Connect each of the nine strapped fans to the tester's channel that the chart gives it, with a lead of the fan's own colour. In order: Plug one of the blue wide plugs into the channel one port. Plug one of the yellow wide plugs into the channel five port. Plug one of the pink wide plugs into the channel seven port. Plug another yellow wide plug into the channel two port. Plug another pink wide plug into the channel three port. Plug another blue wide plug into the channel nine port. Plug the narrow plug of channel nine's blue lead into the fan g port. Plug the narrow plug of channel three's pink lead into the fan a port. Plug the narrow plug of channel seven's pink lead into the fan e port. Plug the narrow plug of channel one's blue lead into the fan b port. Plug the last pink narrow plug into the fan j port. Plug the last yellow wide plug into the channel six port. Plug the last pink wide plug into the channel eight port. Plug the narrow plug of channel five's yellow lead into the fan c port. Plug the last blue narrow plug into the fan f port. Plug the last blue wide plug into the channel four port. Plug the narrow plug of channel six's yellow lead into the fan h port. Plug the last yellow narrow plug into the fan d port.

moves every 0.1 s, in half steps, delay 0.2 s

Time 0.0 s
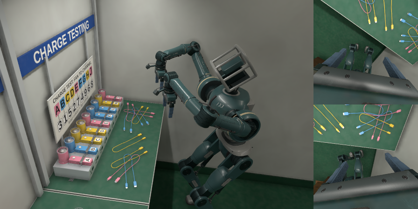C532 R514689614501600500476500597110e572633661 L525687534500600500476500597110e564650473

hold
R500496500 L500496500
R500486500e500486500 L500486500e500486500
R500472500e500470500 L500472500e500470500
R500458500e500458500 L500458500e500458500
R500450500e502456499 L500450500e501454502
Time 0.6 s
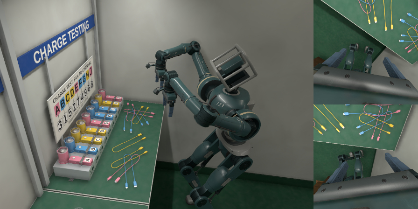C532 R514686614501600500476500597110e572629661 L525684534500600500476500597110e564647473

R500448500e502456499 L500448500e501454502
R500456500e500458500 L500456500e500458500
R500456500e500458500 L500456500e500458500
R500458500e500458500 L500458500e500458500
